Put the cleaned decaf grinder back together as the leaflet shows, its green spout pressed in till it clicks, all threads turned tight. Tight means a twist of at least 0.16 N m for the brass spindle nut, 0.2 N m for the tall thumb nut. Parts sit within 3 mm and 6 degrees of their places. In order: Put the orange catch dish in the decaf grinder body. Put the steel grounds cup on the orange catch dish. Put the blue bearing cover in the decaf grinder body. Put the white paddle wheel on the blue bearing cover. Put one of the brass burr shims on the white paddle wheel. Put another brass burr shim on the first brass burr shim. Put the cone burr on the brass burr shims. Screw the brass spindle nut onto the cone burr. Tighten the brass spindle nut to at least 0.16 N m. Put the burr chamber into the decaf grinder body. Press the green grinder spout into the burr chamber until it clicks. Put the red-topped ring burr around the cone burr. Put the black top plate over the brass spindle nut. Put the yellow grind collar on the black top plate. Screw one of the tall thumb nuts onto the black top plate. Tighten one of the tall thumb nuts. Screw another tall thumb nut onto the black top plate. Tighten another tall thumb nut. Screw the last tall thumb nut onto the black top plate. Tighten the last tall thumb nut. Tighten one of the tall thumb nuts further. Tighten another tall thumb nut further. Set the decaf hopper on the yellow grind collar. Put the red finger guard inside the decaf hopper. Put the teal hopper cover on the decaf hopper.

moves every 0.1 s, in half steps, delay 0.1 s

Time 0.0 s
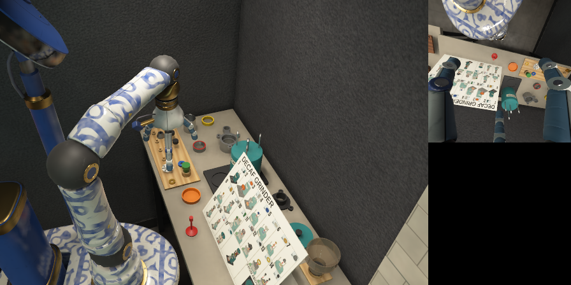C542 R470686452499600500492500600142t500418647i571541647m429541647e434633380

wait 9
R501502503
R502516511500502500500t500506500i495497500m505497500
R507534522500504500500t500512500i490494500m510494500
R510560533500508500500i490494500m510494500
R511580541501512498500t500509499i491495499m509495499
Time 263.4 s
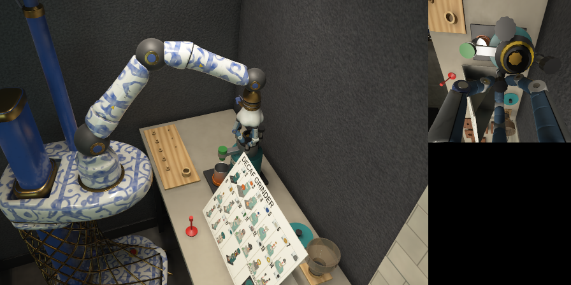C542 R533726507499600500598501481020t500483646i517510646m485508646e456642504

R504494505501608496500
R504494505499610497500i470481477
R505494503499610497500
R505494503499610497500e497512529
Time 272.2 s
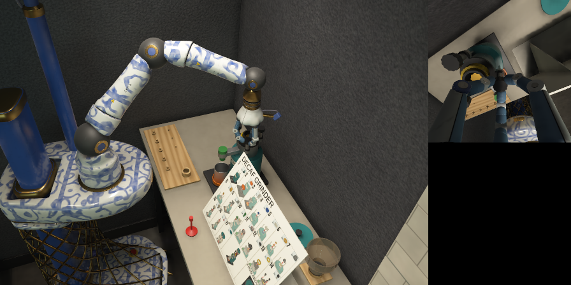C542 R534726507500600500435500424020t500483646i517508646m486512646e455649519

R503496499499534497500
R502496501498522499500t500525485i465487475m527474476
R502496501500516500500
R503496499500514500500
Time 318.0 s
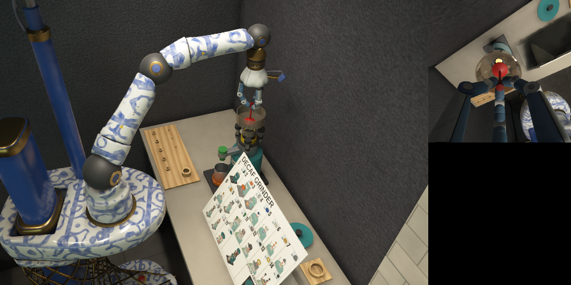C542 R535695519500600500437500422009t500488647i511507646m489506646e460648493

R501514503500500493500t500507496i491494495m507495496
R499518504t500505497i493496496m505496497
R500516500t500504498i495497497m503498498
R500514500i495497498m503498499
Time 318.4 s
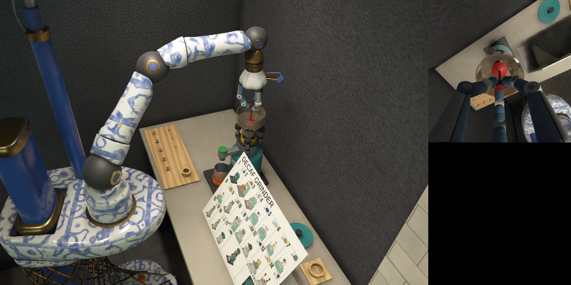C542 R535698520503600500437502422009t500487646i511507646m489506646e457647494

R500512500
R500512500
R501514498
R501514498
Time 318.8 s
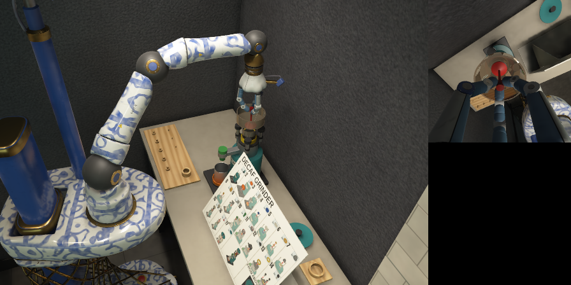C542 R535701520503600500437502422010t500487646i512507647m488506647e457648495

R500514500
R500518500
R498522499
R498520499
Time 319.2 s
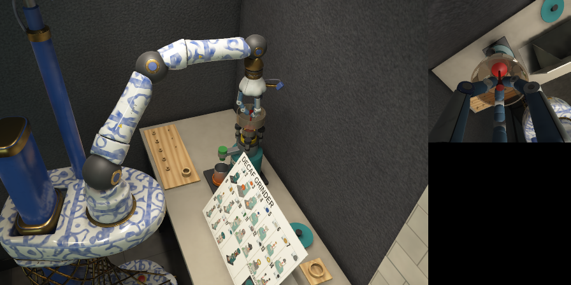C542 R535705519503600500437502422010t500487646i512507647m488506647e456648496

R500514500
R500510500
R500508500
R500504500
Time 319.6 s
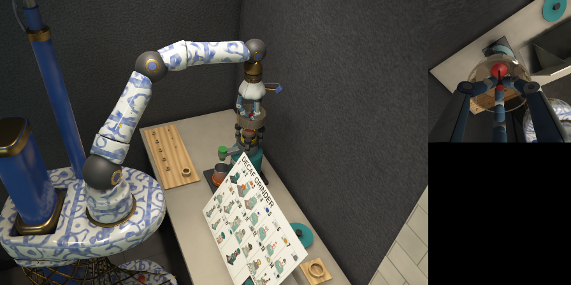C542 R535708519503600500437502422010t500487646i512507647m488506647e456648496

Ri495496497m505498498
hold
hold
R498502499500496500500t500502499i497498499m502499499
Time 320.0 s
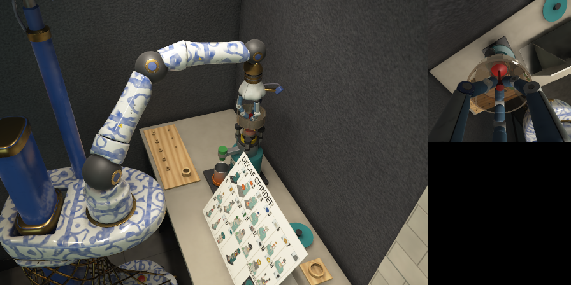C542 R535708520503600500437502422010t500487646i512507647m489506647e456648496

R499504497500494500500t500501500i500501500m499500500
Rt500499500i501501500
R500500500500498500500t500498500i502501500m498501500
R500496500t500497500i502501500m498501500
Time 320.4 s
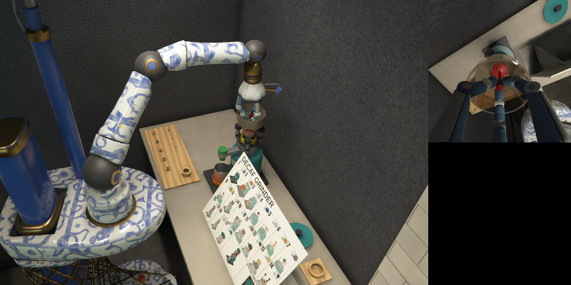C542 R535709519503600500440502420012t500486647i513508647m488507647e455648496

R498492499t500497500i503501500m497502500
R498484499t500495500i504502500m495503500
R500476500
R501468498
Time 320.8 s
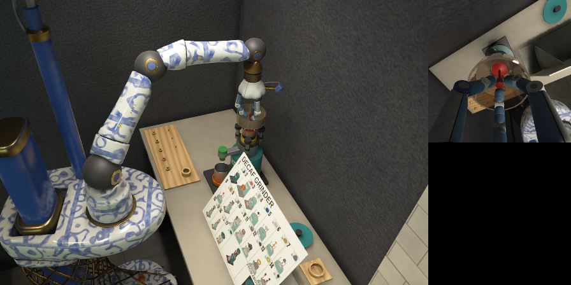C542 R535706519503600500440502420020t500482647i516509647m484509647e455648496

R500466500m499501500
R500476500
hold
hold
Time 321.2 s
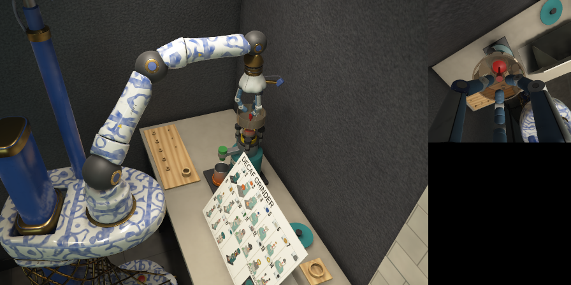C542 R535701519503600500440502420024t500480647i517510647m482510647e456647494

hold
R505476492t500495500i504503500m496503500
R514456478500502500500t500493500i506504500m494504500
R531460449500506500500
R546480423500508500500
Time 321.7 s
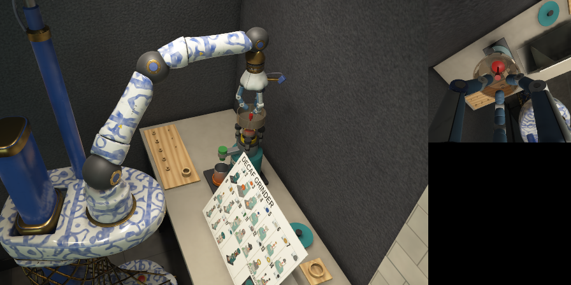C542 R536696517503600500440502420030t500476647i520512647m480512647e458647493

R555504409502508501500
R557522406501508503500
R556536408499508502500
R554546411499510502500e544524481
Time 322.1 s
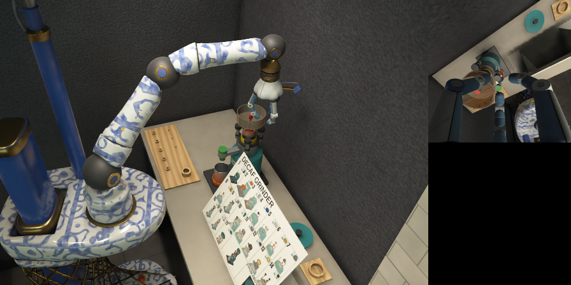C542 R547696500502600501435502424038t500473647i523514647m477514647e467648486

R552554414500510500500
R551562419500510500500
R548566419500510500500
R546570423498508499500
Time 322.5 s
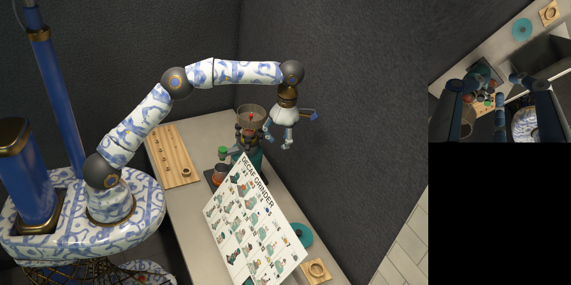C542 R559707482501600501430501429038t500473647i523514647m477514647e477653481

R545574429498508499500
R542580432500510500500
R540586435500510500500
R537590440500510500500
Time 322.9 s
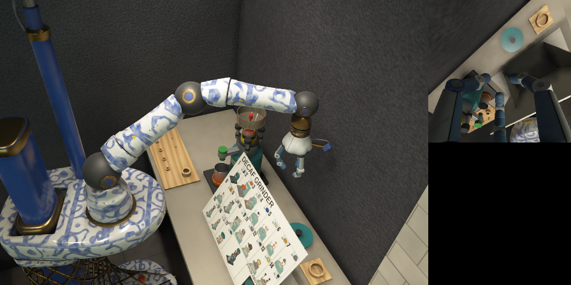C542 R567721468501600500426501433038t500473647i523514647m477514647e487662475

R532594447500508500500
R530596450500508500500
R525602459498510499500
R520604465498510499500e526564486
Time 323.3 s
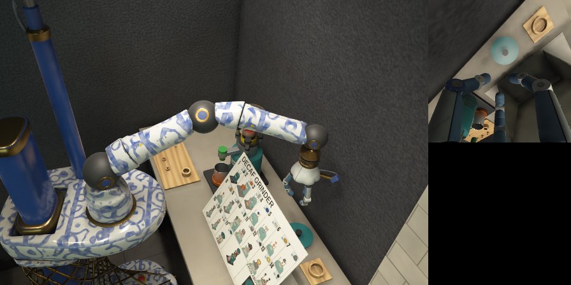C542 R576743454500600500421500439038t500473647i523514647m477514647e496673468

R516604475501508498500
R512600482501506498500
R507582490500504500500
R501560496500504500500
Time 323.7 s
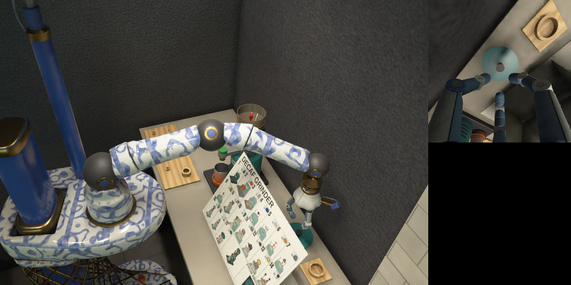C542 R579765448499600500417500444038t500473647i523514647m477514647e501687464

R501532498
hold
hold
hold
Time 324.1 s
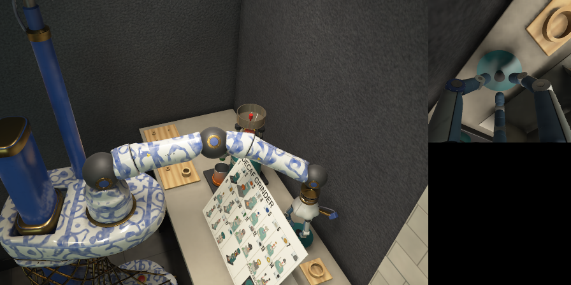C542 R580773448499600500416500446038t500473647i523514647m477514647e502692463

R500510500
R500522500
R500528500
R500526500
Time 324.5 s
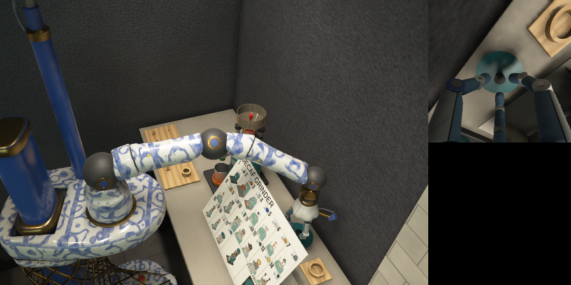C542 R580776448499600500416500446038t500473647i523514647m477514647e503693463

R498524499
R501520498
R500512500
hold
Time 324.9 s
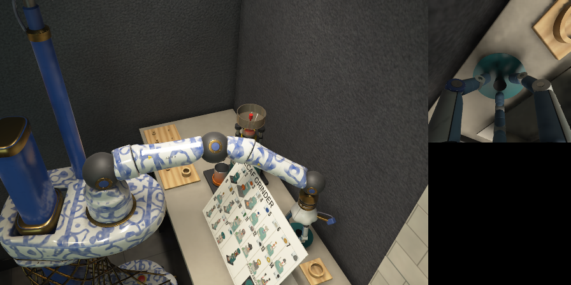C542 R580781448499600500416500446038t500473647i523514647m477514647e503696462

hold
hold
Rt500503500i497498500m503498500
Rt500505500i495497500m505497500
Rt500505500
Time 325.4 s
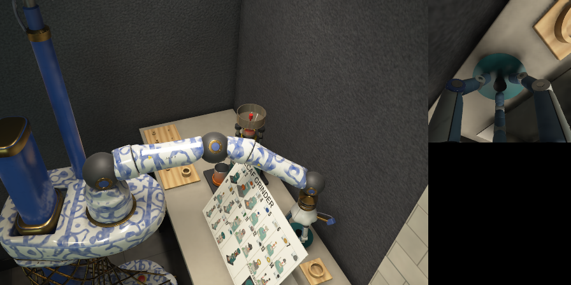C542 R580781448499600500416500446035t500475647i522513647m478513647e503696462

Rt500505500i495497500m505497500
Rt500505500i495497500m505497500
Rt500505500i495497500m505497500
Rt500505500i495497500m505497500
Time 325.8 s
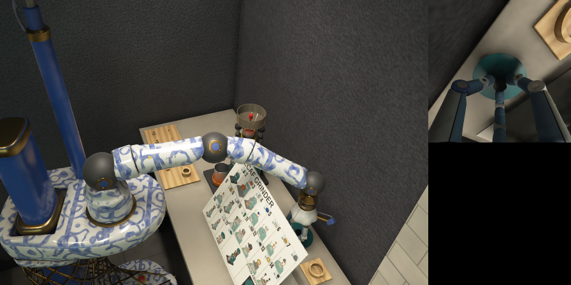C542 R580781448499600500416500446022t500481647i517510647m483510647e503696462

Rt500503500i499499500m505497500
Rt500502499i496497498m504498498
Rt500506497i492495495m507495495
Rt500508496i488493494m510494494
Rt500507496i491495495m508495495
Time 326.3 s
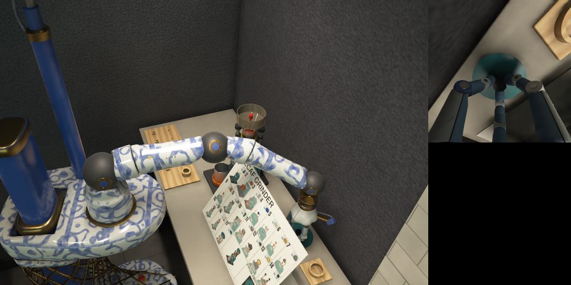C542 R580781448499600500416500446018t500483647i515509647m486508647e503696462

R500494500t500506497m508496496
R500476500
R500452500
R498422503500498500500
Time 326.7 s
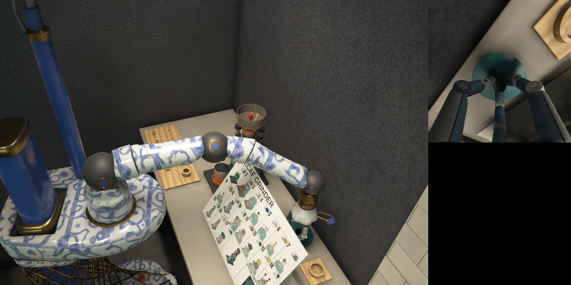C542 R580779448499600500416500446017t500483646i514509647m486508647e503695462

R496398507
R491388513500498500500t500508497i490494495m509494495e481440518
R488388518500498500500i489493494m510494494
R486388524500496500500t500509496m511494494
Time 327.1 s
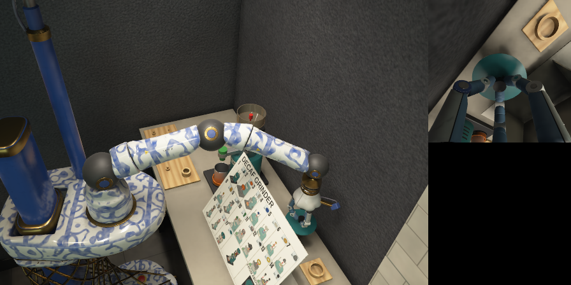C542 R579760449500600500417500445017t500483646i515509647m486508647e500684465

R481390528499496502500
R477394535499496502500m510494495
R474398540i488493494
R471402548500496500500
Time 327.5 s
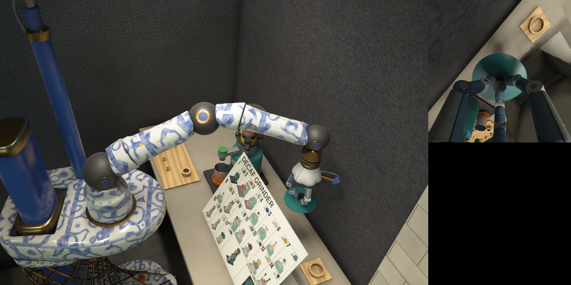C542 R575737455500600500418500442017t500483646i515508647m486508646e495671469

R468406553
R463410560502496501500
R460414565
R457420570499496502500
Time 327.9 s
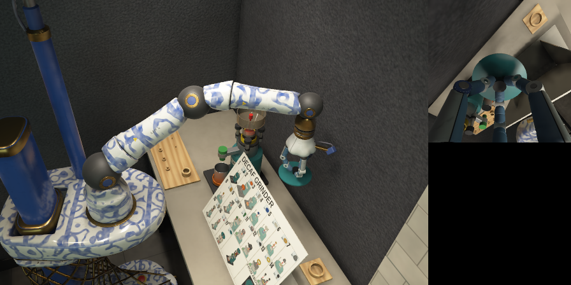C542 R568717466500600500420501440017t500483646i514508647m486508646e487661473

R453426575499496502500e462474532
R451434578
R449442581500496500500
R447448585
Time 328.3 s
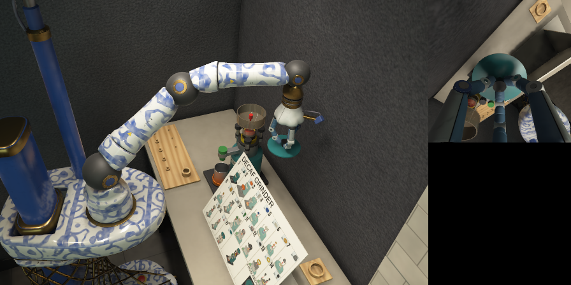C542 R558701482500600500421500438017t500483646i514508647m486508646e479654480

R446454589502496501500
R444464592
R443474594502496501500
R442490591
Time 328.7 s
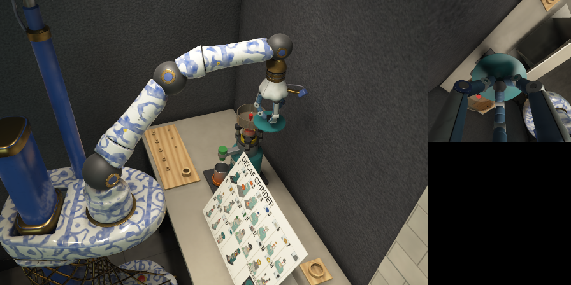C542 R547692500500600500423500436017t500483646i514508647m486508646e469649486

R447504585500498500500
R463520560500498500500
R478530533
R491522513
